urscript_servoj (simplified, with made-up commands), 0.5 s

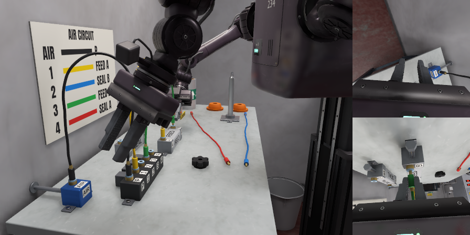R joints 74 106 -105 109 -40 41 27, 333 -361 86, 24 73 -65, -95 32 1, 12. L joints 128 52 -128 132 -69 -20 -145, 468 232 191, 51 13 -85, 69 -65 32, 27. Torso joints 742. Base. Camera 396 663 356, -7 -96 -26, -100 7 -1
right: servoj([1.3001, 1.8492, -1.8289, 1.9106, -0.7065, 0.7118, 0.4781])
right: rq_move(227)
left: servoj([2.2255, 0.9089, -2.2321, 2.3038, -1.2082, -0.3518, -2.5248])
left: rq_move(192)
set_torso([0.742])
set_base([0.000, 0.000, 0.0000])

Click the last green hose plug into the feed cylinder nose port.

right: servoj([1.2941, 1.8351, -1.8441, 1.8999, -0.6876, 0.7048, 0.4782])
right: rq_move(254)
left: servoj([2.2244, 0.9064, -2.2316, 2.3001, -1.2073, -0.3501, -2.5259])
set_base([0.000, 0.000, 0.0002])
